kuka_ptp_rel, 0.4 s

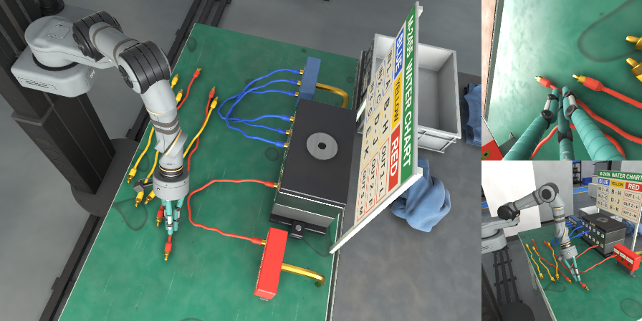R joints 3 35 60 116 58 -33 -147, 491 -356 23, 8 -52 -85, -92 30 -26, 9. Torso joints 832. Base. Camera 717 -647 1081, -6 48 -88, 97 23 6

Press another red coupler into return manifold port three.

GRIP(0.0)
